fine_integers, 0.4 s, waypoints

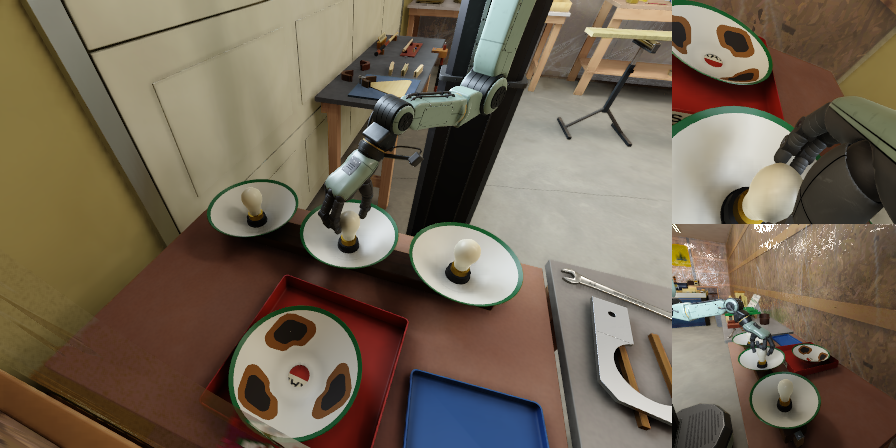R 482 -264 948, 0 0 -100, 78 -63 0, 62, tips 19 15 149, 31 97 150, 8 96 150, -13 48 79. Base. Camera 1023 -114 1460, -69 -23 -69, -32 95 -1
48220,-26381,94819,-28323,-13573,73,6202,1943,1538,14893,3127,9650,15001,846,9649,15017,-1335,4805,7933,0,0,0

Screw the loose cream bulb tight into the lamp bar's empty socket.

48255,-26352,94850,-24560,-19508,-4,6237,1950,1571,14892,3126,9670,15002,844,9654,15012,-1337,4803,7943,1,-1,0
